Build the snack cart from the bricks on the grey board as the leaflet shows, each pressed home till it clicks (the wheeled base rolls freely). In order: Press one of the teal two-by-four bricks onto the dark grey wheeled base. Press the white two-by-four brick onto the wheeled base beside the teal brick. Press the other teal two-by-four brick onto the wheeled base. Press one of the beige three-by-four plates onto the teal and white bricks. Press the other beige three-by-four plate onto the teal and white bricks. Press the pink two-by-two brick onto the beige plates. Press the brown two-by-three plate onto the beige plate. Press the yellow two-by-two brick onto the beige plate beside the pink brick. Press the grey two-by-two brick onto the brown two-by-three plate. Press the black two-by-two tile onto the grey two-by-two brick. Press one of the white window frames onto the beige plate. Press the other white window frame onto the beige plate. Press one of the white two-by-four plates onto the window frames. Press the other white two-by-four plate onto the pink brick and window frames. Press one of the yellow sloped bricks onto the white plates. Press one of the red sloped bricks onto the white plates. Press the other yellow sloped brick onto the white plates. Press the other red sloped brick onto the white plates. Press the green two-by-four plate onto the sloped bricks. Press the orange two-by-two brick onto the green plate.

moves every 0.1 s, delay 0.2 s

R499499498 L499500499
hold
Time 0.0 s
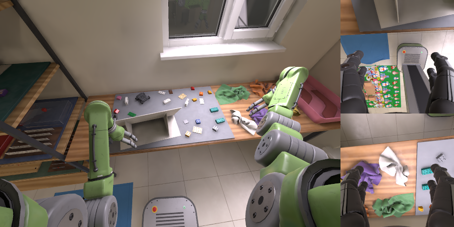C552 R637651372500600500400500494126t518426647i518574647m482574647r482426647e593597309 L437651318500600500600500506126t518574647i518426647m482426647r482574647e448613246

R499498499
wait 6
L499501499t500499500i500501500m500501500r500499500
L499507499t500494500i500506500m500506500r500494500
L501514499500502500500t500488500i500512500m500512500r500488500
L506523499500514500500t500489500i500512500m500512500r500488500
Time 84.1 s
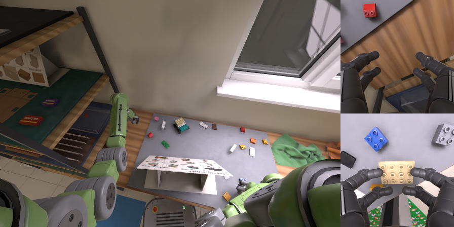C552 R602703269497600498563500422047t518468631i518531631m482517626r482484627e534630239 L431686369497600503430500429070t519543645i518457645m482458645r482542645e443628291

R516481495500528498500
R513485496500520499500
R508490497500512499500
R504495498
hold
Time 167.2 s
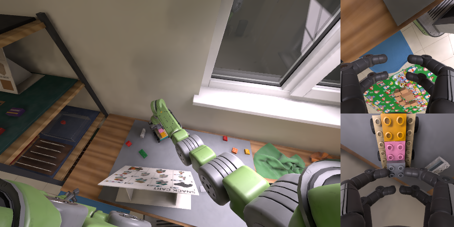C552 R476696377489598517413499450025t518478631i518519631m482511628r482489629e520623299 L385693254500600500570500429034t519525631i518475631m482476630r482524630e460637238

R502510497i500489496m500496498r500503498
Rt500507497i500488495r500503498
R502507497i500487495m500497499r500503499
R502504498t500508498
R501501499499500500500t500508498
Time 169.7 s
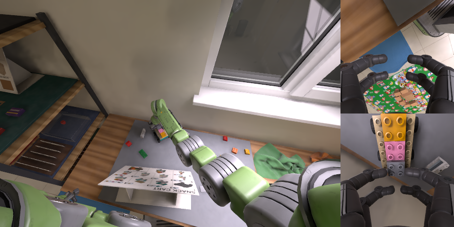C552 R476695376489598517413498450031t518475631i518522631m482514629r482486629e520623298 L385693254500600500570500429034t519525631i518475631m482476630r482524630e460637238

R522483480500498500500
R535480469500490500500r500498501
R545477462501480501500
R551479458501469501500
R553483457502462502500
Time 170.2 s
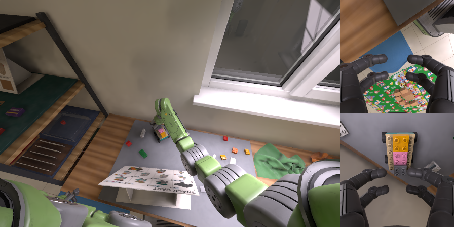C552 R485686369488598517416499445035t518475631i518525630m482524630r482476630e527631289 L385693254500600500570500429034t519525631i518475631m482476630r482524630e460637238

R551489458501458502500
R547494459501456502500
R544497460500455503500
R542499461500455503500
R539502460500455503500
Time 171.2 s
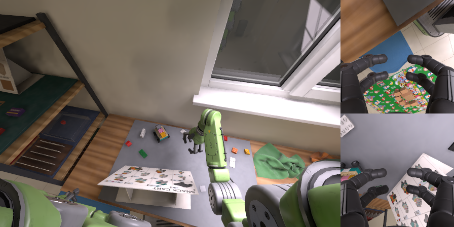C552 R529680326472595485546500411034t518475631i518525630m482524630r482475631e548636260 L384693254500600500570500429034t519525631i518475631m482476630r482524630e459637238

R523521446497456502500
R522525446496458501500
R520528453496464500500e500484472 Le500501500
R516528460497471500500
R511527466499479500500
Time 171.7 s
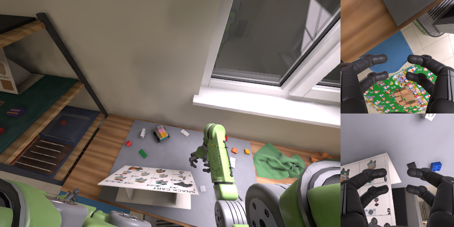C552 R542689299488593464596501471034t518475631i518525630m482524630r482475631e549627245 L384693254500600500570500429034t519525631i518475631m482476630r482524630e459637238

R508527469499486500500
R504525471499493500500
R501523474
R499518479
R499512486
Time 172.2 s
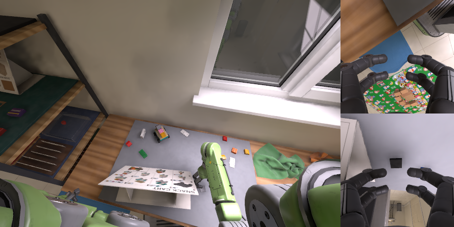C552 R548705281502591459600501506034t518475631i518525630m482524630r482475631e549627232 L384694254500600500570500429034t519525631i518475631m482476630r482524630e459638238

R499506493
R500502498
hold
hold
hold
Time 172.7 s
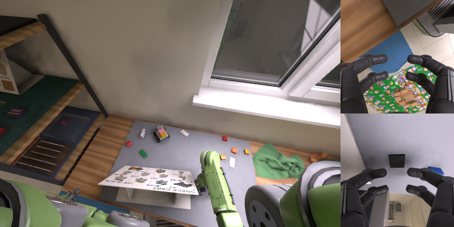C552 R548710275502591459600501506034t518475631i518525630m482524630r482475631e549628228 L384694254500600501570500429034t519525631i518475631m482476630r482524630e459638238

hold
R499500500
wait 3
R501506499501500499500
R501512498
R501513498
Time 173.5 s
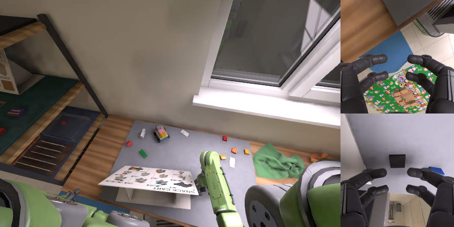C552 R547710275502591459600501506034t518475631i518525630m482524630r482475631e549628228 L384694254500600501570500429034t519525631i518475631m482476630r482524630e459638238

R501511499
R501507499
R500504499
R500502500
hold
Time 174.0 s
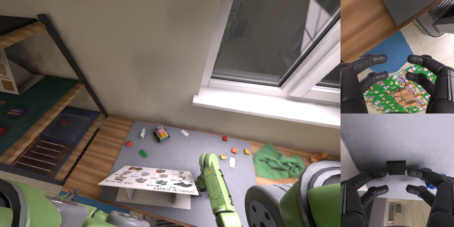C552 R548716274503591460600500506034t518475631i518525630m482524630r482475631e550630228 L384694254500600501570500429034t519525631i518475631m482476630r482524630e459638238

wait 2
Rt500506500i500495500m500495500r500505500
hold
Ri500495500m500495500r500505500
Rt500498500i500501500m500495500r500505500
Rt500499499i500497499m500498499r500502499
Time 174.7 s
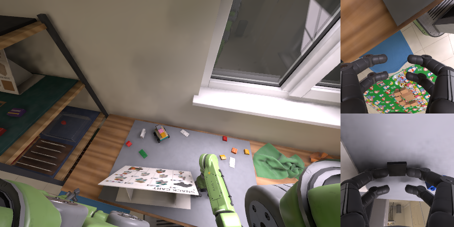C552 R548717274503592460600500506028t518479631i518522631m482521630r482478631e550631228 L384694254500600501570500429034t519525631i518475631m482476630r482524630e459638238

Rt500502498i500494497m500496498r500504497
Rr500503498
Rt500504499i500494498m500496499r500504499
Ri500494499
hold
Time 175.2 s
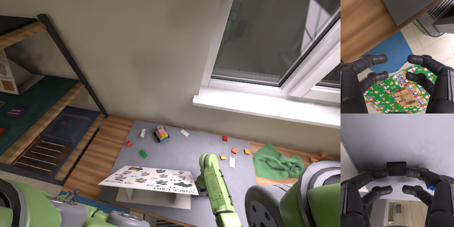C552 R548717274503592460600500506026t518479630i518521630m482516629r482483629e549631228 L384694254500600501570500429034t519525631i518475631m482476630r482524630e459638238

R500499500
R500498500
R500495500
R500491500t500506498i500491497m500497499r500503499
R500488500
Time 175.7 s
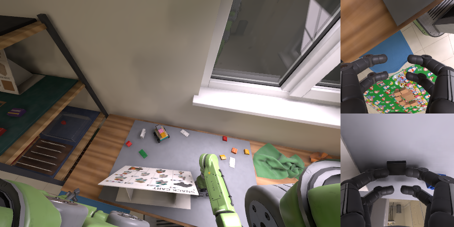C552 R548716274503592460600500506025t518479631i518520631m482513629r482486629e550630228 L384694254500600501570500429034t519525631i518475631m482476630r482524630e459638238

R501487499t500505498i500493497m500499500r500501500
R501490500
hold
Ri500493497
R500500500
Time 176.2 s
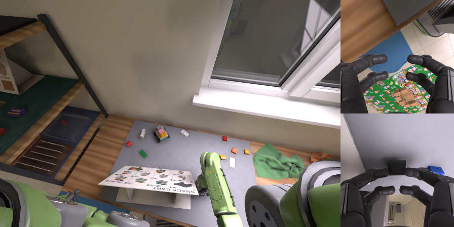C552 R548710274503592460600500506025t518479631i518520631m482512628r482488628e550628226 L384694254500600501570500429034t519525631i518475631m482476630r482524630e459638239

hold
R501498503m500501500
R502495510t500504498i500494497r500499500
R501490518m500502501r500499501
R500486526500501499500
R497482534501506499500
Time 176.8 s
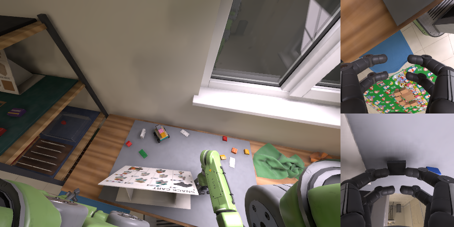C552 R548709277503592460600500506025t518479631i518520631m482512628r482487628e549628228 L384694254500600501570500429034t519525631i518475631m482476630r482524630e459638239

R493479539501515499500
R489477544501524500500
R485475549501533500500
R483476552501538500500i500493497m500499499
R484479552501540501500t500505498i500492497m500498499r500501499
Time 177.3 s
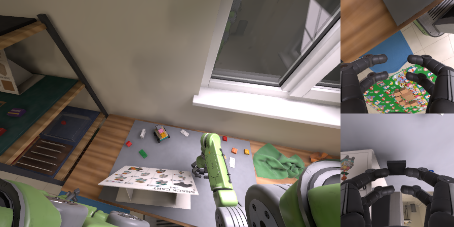C552 R544699296493592462598498480025t518479631i518520631m482514629r482487629e549628243 L384694254500600501570500429034t519525631i518475631m482476630r482524630e459638238

R485482550501540501500t500506498m500497499r500502499
R486484548501541501500t500507497i500490496m500497499r500503498
R485487546501542500500i500489495m500497499
R483489544501542500500r500502499
R479491543501541500500t500506497i500490495m500500499
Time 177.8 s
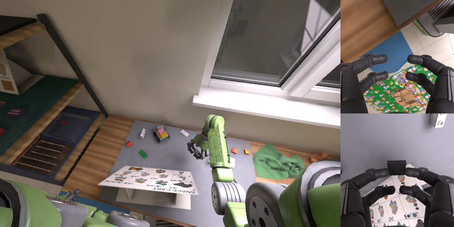C552 R535689324469592477559499419025t518479631i518520632m482511628r482489628e549631260 L384694254500600500570500429034t519525631i518475631m482476630r482524630e459638238

R475494542502541500500t500505497i500492496m500502501r500499501
R471496540502542499500t500504498i500493497m500503502r500497502
R467497539501542499500i500494497m500504502r500496502
R464499537501541500500t500503498i500495497r500496501
R462501535501539500500i500496498m500503501r500497501
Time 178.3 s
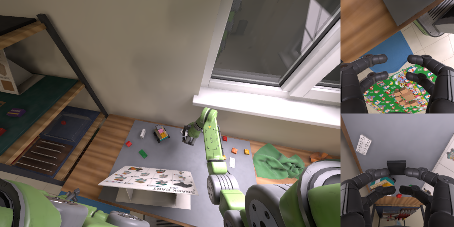C552 R522685347464593504487499401025t518479632i518520631m482512629r482488629e548637268 L384694254500600500570500429034t519525631i518475631m482476630r482524630e459638238

R459502532501537499500i500495498m500501500r500499500
R455503530501536499500t500505498i500492497m500498499r500502499
R450506528502533499500t500507496i500489495m500494497r500506497
R445509525502529500500t500509496i500487494m500493497r500508497
R447511521501520500500t500510495i500486493m500493497r500507497
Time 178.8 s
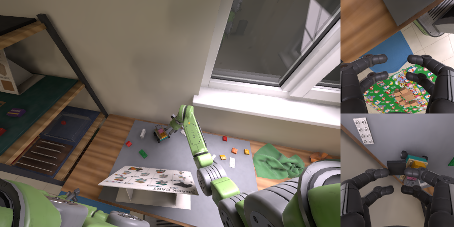C552 R500686366475594525427499431025t518479631i518520631m482513629r482486629e540637276 L384694254500600500570500429034t519525631i518475631m482476630r482524630e459638238

R455512518501509500500t500509496i500487494m500497499r500503499
R468510514501502500500t500508497i500489496m500501501r500499501
R480508508t500507497i500491496m500503502r500496502
R490505503t500506497i500492497m500504502r500496502
R497502500t500505497i500493497m500504502r500496502
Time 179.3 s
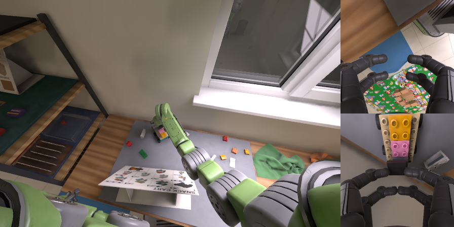C552 R477692377483594531413500451025t518479632i518520632m482508627r482491627e525629290 L385694254500600500570500429034t519525631i518475631m482476630r482524630e460638238

Rt500504498i500494498m500504502r500497502
Rr500497502
Ri500495498m500502501
Rt500503498m500502500r500498500
R502500499501500500500
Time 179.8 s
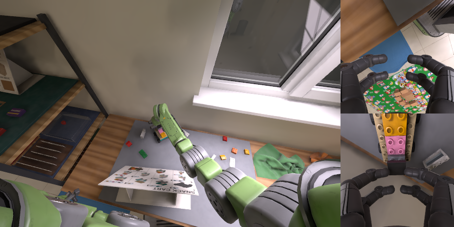C552 R476693377483593531413500451025t518480632i518520632m482513630r482487630e524629290 L384694254500600500570500429034t519525631i518475631m482476630r482524630e460638238

R502501498m500501500r500499500
R502502498501500500500t500504498i500494498m500499500r500501500
R501502499t500505498i500493497
R501502499r500502499
R501502499
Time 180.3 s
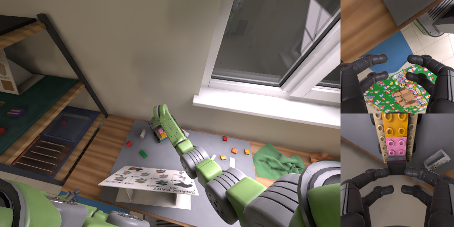C552 R476694377483593532413501451025t518479631i518520632m482514630r482486630e525629289 L385694254500600500570500429034t519525631i518475631m482476630r482524630e460638238

R501503499
R502504498501500501500
R502507497502500501500
R502510497502500501500i500492497m500499500
R503512496t500506497i500490496m500497498r500502499
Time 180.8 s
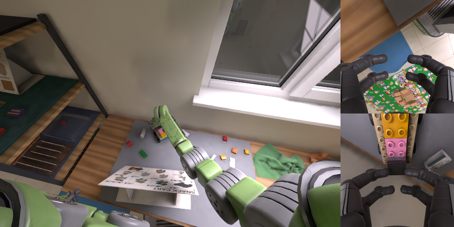C552 R476695377482593533413501451025t518480631i518521632m482513630r482487629e525629289 L385694254500600500570500429034t519525631i518475631m482476630r482524630e460638238

R503512497t500508497i500488496m500495498r500504498
Rt500509496i500486495m500494497r500505497
R502509497i500485495r500505498
R502506498
R502503498499500500500i500487496r500501500
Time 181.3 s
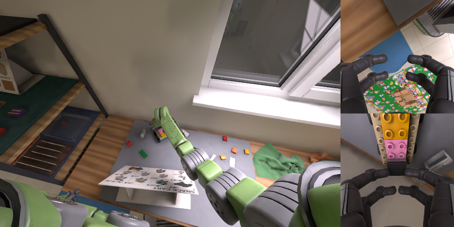C552 R476696378481592535413501451025t518479630i518521630m482508627r482491627e525630289 L384694254500600501570500429034t519525631i518475631m482476630r482524630e460638239

R501501499498500499500t500507498i500489497m500502501r500498501
R501500499t500506498i500490497m500503502r500496502
R501500499t500505498i500492497m500505502r500495502
Rt500504498i500493498m500504502r500496502
Rm500504501r500497501
